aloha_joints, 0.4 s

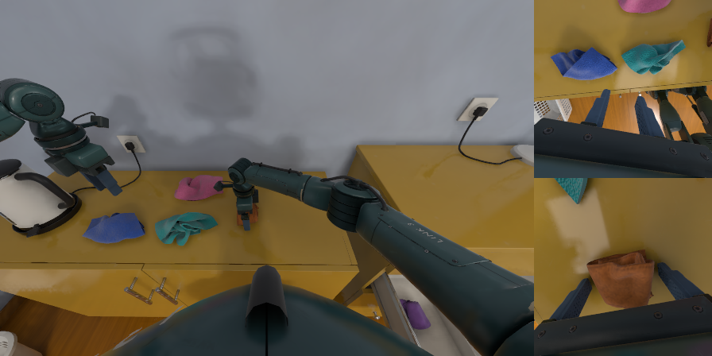R joints 67 -8 -87 49 68 -80 -36, 501 73 252, 0 0 -100, 100 8 0, 105. L joints 82 74 -72 104 91 -101 10, 418 393 479, 0 0 -100, -33 -94 0, 40. Torso joints 427. Base. Head 0 43. Camera 112 0 797, 73 0 -68, 0 -100 0
[1.431, 1.296, -1.250, 1.822, 1.581, -1.758, 0.180, 0.37, 1.166, -0.136, -1.511, 0.856, 1.190, -1.396, -0.636, 0.95, 0.427, 0.000, 0.000, 0.000, -0.001, 0.752]

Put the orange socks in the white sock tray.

[1.431, 1.296, -1.250, 1.822, 1.581, -1.758, 0.180, 0.37, 1.165, -0.137, -1.512, 0.855, 1.189, -1.395, -0.636, 0.93, 0.427, 0.000, 0.000, 0.000, 0.000, 0.752]
